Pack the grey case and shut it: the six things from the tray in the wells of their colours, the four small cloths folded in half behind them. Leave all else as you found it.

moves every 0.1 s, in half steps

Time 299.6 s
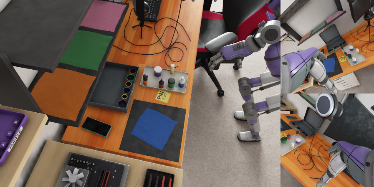C555 R579697542500600500400500507096t515488623i521606624m504606625r487607622e643686594 L582691419500600500600500493096t515512623i521394624m504394625r487393622e647691378

hold
L500502500
R500502500e502498501 Le504498497
Re503494504 Le506492497
Re504490505 L500500500e507488495
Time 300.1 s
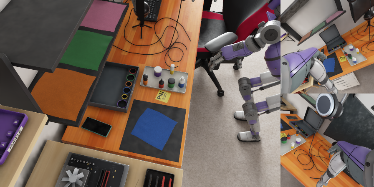C555 R579697542500600500400500507096t515488623i521606624m504606625r487607622e643685594 L582691419500600500600500493096t515512623i521394624m504394625r487393622e648691378

Re506486506 Le511486492
Re508484507 Le513484493
Re508482507 Le514482492
Re508480507 L500502500e516480491
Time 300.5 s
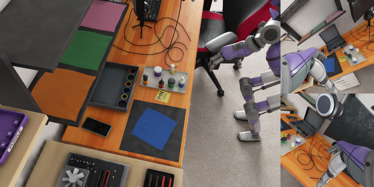C555 R579697542500600500400500507096t515488623i521606624m504606625r487607622e645682595 L582691419500600500600500493096t515512623i521394624m504394625r487393622e651687376

R500502500e508480507 Le516478491
Re508480507 Le516476491
Re510476508 Le516474491
Re508476507 Le515474493
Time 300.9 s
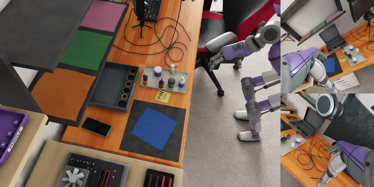C555 R579697542500600500400500507096t515488623i521606624m504606625r487607622e647677597 L582691419500600500600500493096t515512623i521394624m504394625r487393622e654682374

Re508478507 Le515476493
Re507478504 L500500500e515476494
R500500500e507480504 Le512478495
Re505482503 Le509480496
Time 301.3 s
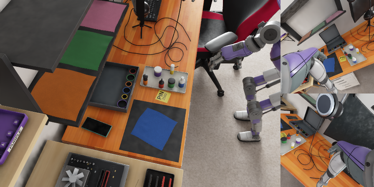C555 R579698542500600500400500507096t515488623i521606624m504606625r487607622e648672598 L582691419500600500600500493096t515512623i521394624m504394625r487393622e657677373

R500498500e505484503 L500498500e509482496
R500500500e504488502 Le506486497
R500498500e504490502 L500498500
Re504492502
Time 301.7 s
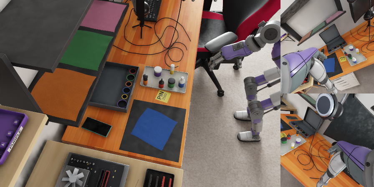C555 R579697542500600500400500507096t515488623i521606624m504606625r487607622e649669598 L582691419500600500600500493096t515512623i521394624m504394625r487393622e658674372

hold
hold
hold
R526526519t500502501i500498501m500497500r500497500
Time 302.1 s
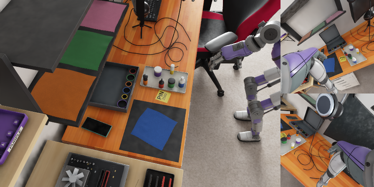C555 R579697542500600500400500507096t515488623i521606624m504606625r487607622e649669598 L582691419500600500600500493096t515512623i521394624m504394625r487393622e658674372

R550552539t500508501i500492501m500492500r500492500
R561562547t500511501i500489501m500488500r500488500
R562560545t500507500i500494500m500489500r500490500
R560562544t500505500i500496500m500495500r500495500
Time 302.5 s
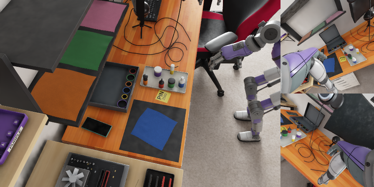C555 R591710551500600500400500507082t515498624i521595625m504595625r488595622e663676608 L582691419500600500600500493096t515512623i521394624m504394625r487393622e658674372

R558560543t500504500r500498500
R560560544t500512501i500492501m500497500r500499500
R557558542t500503500i500499500m500499500
R534534525t500499500i500499500
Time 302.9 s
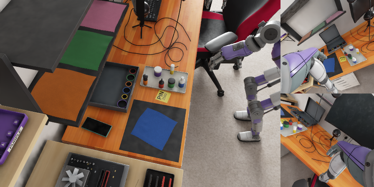C555 R604723561500600500400500507070t515506625i521590626m504592625r488593622e680681615 L582691419500600500600500493096t515512623i521394624m504394625r487393622e658674372

R511512508
hold
hold
hold
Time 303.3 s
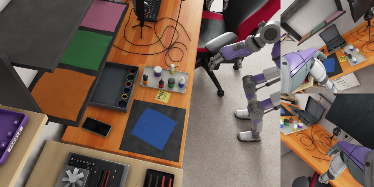C555 R605724562500600500400500507075t515502624i521592626m504592625r488593622e682681615 L582691419500600500600500493096t515512623i521394624m504394625r487393622e658674372

B501501500
B502504499
B503507499
B504509499
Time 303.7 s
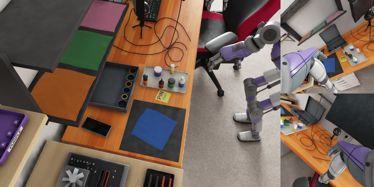C555 R604724560500600500400500507075t515502624i521592626m504592625r488593622e681681614 L581691418500600500600500493096t515512623i521394624m504394625r487393622e657674371

B505512498
B506515497
B508517497
B509519497
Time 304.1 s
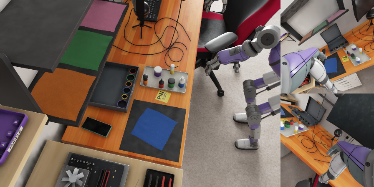C555 R602724555500600500400500508075t515502624i521592626m504592625r488593622e679681608 L577691412500600500600500492096t515512623i521394624m504394625r487393622e653674366

B510522497
B511524496
B512525496
B513528495
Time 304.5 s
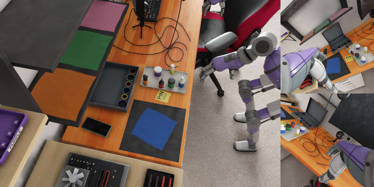C555 R597724546500600500400500509075t515502624i521592626m504592625r488593622e675681599 L570691404500600500600500491096t515512623i521394624m504394625r487393622e647674356

B513529495
B514531495
B515533495
B516534494
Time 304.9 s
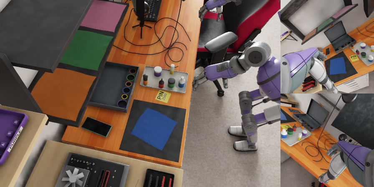C555 R590724534500600500401500510075t515502624i521592626m504592625r488593622e670681586 L562691393500600500599500489096t515512623i521394624m504394625r487393622e637674344

B517536494
B517537494
B518538494
B518539493
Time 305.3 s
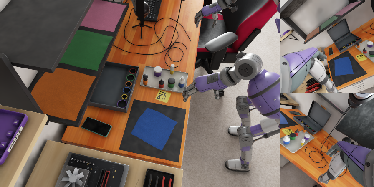C555 R582724520500600500401500512075t515502624i521592626m504592625r488593622e663681571 L551691380500600500599500488096t515512623i521394624m504394625r487393622e626674330

B518539493
B518539493
B518540494
B518540494
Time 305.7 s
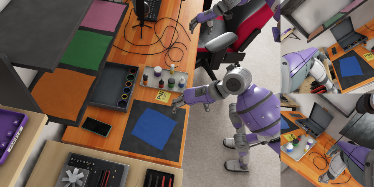C555 R575724508500600500401500514075t515502624i521592626m504592625r488593622e655681556 L541691368500600500599500486096t515512623i521394624m504394625r487393622e614674315

B518539494
B518538493
B518538493
B517538494
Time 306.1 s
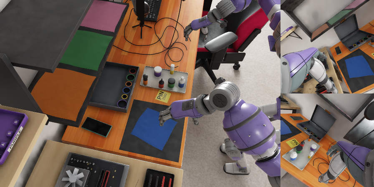C555 R565724493500600500401500516075t515502624i521592626m504592625r488593622e648681540 L528691353500600500599500483096t515512623i521394624m504394625r487393622e601674301

B517537494
B517536494
B516535494
B515534494
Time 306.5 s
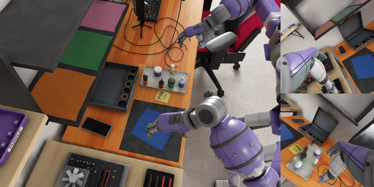C555 R557724480500600500402500518075t515502624i521592626m504592625r488593622e640681526 L517691342500600500598500482096t515512623i521394624m504394625r487393622e589674288

B515532495
B514530495
B513528495
B512526496
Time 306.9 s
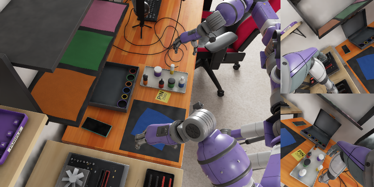C555 R550724470500600500402500520075t515502624i521592626m504592625r488593622e634681515 L508691332500600500598500480096t515512623i521394624m504394625r487393622e579674277

B511524496
B510522496
B509520497
B508517497
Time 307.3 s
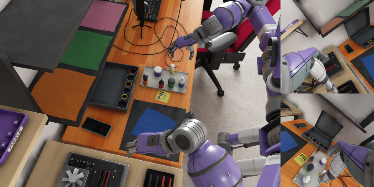C555 R545724463500600500402500521075t515502624i521592626m504592625r488593622e629681506 L502691325500600500598500479096t515512623i521394624m504394625r487393622e572674269

B507515497
B506513498
B505510499
B503507499
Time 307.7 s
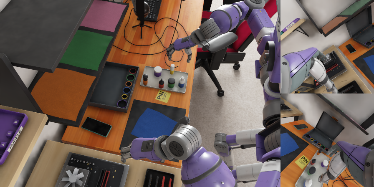C555 R542724459500600500402500521075t515502624i521592626m504592625r488593622e626681501 L498691321500600500598500479096t515512623i521394624m504394625r487393622e567674264

B502505499
hold
hold
hold
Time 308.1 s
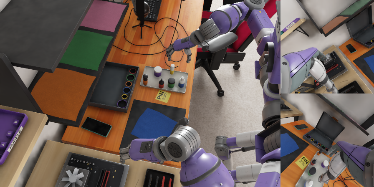C555 R541724458500600500402500521075t515502624i521592626m504592625r488593622e625681500 L497691321500600500598500479096t515512623i521394624m504394625r487393622e566674263

Ri500501500
Rt500498500i500502500m500501500r500499500
Rt500494500i501506500m501504500r500486499
Rt500490499i502510499m501509500r501459483
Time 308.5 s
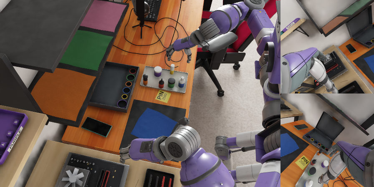C555 R541724458500600500402500521082t515498624i522596626m504595625r488585621e625681500 L498691321500600500598500479096t515512623i521394624m504394625r487393622e566674263

Rt500489499i502511499m502512500r502449458
Rt500492499i502508499m502510500r502465450
Rr502487465
Rr501498486
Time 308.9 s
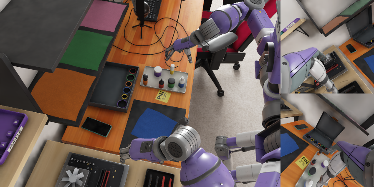C555 R541724458500600500402500521096t515488623i524605624m506606625r490540572e625681500 L498691321500600500598500479096t515512623i521394624m504394625r487393622e566674263

Rt500499500r500500494
R499502502t500502501i500498501m500498500
R482518515t500507502i500492501m500492500
R465536531t500512501i500489500m500488500r500500499
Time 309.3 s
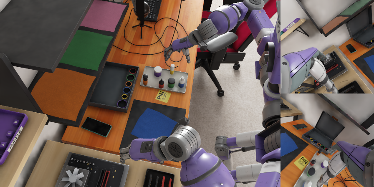C555 R539727461500600500402500521093t515492624i524598626m507601625r490540567e625682500 L498691321500600500598500479096t515512623i521394624m504394625r487393622e566674263

R456546540t500512501i500489500m500488500
R454546543t500510500i500492500m500489500
R455546541t500502500i500496500m500495500
R455546541t500503500m500496500
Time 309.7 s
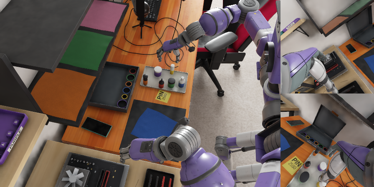C555 R529737470501600500402501521072t515503625i524589626m507590625r490540566e621685499 L498691321500600500598500479096t515512623i521394624m504394625r487393622e566674263

R457546541m500499500
R456546540t500512500i500496500m500495499r500500498
R469542528t500501500i500499500m500499500r500500499
R479540518t500505500i500497500m500497500
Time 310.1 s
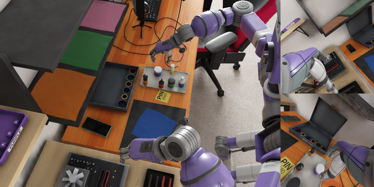C555 R521747477500600500402500521063t515509625i524586626m507587625r490540565e615688499 L497691321500600500598500479096t515512623i521394624m504394625r487393622e566674263

R484538512t500496500i500502500m500502501r500500501
R488538509t500497499m500502500
R488536509
R488536509e484504496
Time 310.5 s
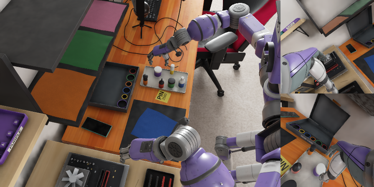C555 R518755479500600500402500521068t515506624i524588626m507588625r490540566e613690498 L498691321500600500598500479096t515512623i521394624m504394625r487393622e566674263

R492524507e490502497
R496506503
hold
hold
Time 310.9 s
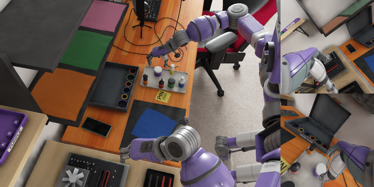C555 R517757480500600500402500521068t515505624i524588626m507589625r490540566e611691497 L498691321500600500598500478096t515512623i521394624m504394625r487393622e566673263

R502514501
R504528505
R504536505
R504534505t500504500i500498500m500497500
